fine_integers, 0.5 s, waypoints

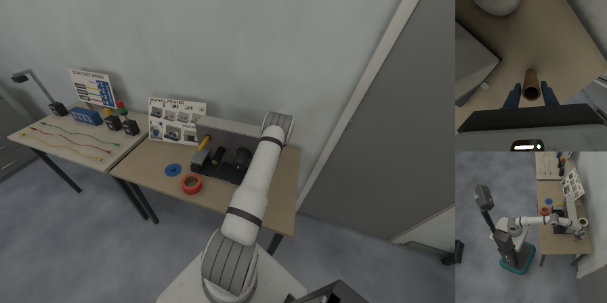R 299 -671 91, 0 -1 -100, -28 -96 1, 41. Base. Head -46 44. Camera -19 91 842, 50 -52 -70, -72 -69 0
29915,-67145,9054,31018,-4411,33,4135,0,0,0,-8045,7694

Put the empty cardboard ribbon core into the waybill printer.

29708,-66923,11250,31005,-4409,45,2847,-25,0,-4,-8044,7694
